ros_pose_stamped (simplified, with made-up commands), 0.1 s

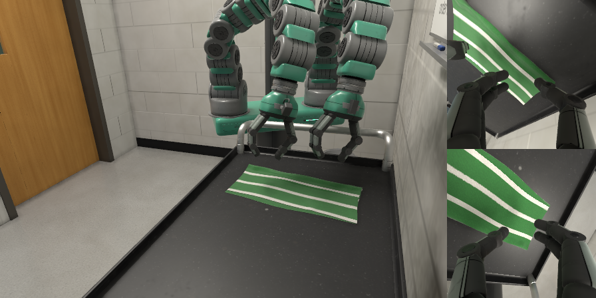R 681 -195 935, 14 -29 -95, -3 -96 29, 42, tips 0 -30 145, 12 29 146, -12 29 146. L 728 -51 935, 15 -29 -95, 3 96 -29, 42, tips 0 30 145, 12 -29 146, -12 -29 147. Camera 1386 -367 1252, -92 8 -39, 11 99 -6
right_pose: {position: {x: 0.6813, y: -0.1953, z: 0.9353}, orientation: {x: 0.986, y: -0.004, z: 0.070, w: 0.149}}
right_gripper: {position: 0.0416}
right_thumb: {thumb_x: 0.0000, thumb_y: -0.0299, thumb_z: 0.1454}
right_index: {index_x: 0.0115, index_y: 0.0288, index_z: 0.1462}
right_middle: {middle_x: -0.0115, middle_y: 0.0289, middle_z: 0.1463}
left_pose: {position: {x: 0.7284, y: -0.0512, z: 0.9354}, orientation: {x: 0.003, y: 0.986, z: -0.147, w: 0.076}}
left_gripper: {position: 0.0421}
left_thumb: {thumb_x: 0.0000, thumb_y: 0.0301, thumb_z: 0.1454}
left_index: {index_x: 0.0115, index_y: -0.0289, index_z: 0.1464}
left_middle: {middle_x: -0.0115, middle_y: -0.0293, middle_z: 0.1466}

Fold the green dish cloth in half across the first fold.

right_pose: {position: {x: 0.7098, y: -0.1935, z: 0.9342}, orientation: {x: 0.989, y: -0.077, z: 0.052, w: 0.113}}
right_thumb: {thumb_x: 0.0000, thumb_y: -0.0298, thumb_z: 0.1454}
right_index: {index_x: 0.0115, index_y: 0.0291, index_z: 0.1460}
right_middle: {middle_x: -0.0115, middle_y: 0.0290, middle_z: 0.1463}
left_pose: {position: {x: 0.7191, y: -0.0683, z: 0.9345}, orientation: {x: 0.078, y: 0.989, z: -0.114, w: 0.059}}
left_gripper: {position: 0.0422}
left_thumb: {thumb_x: 0.0000, thumb_y: 0.0301, thumb_z: 0.1455}
left_index: {index_x: 0.0115, index_y: -0.0291, index_z: 0.1464}
left_middle: {middle_x: -0.0115, middle_y: -0.0296, middle_z: 0.1465}
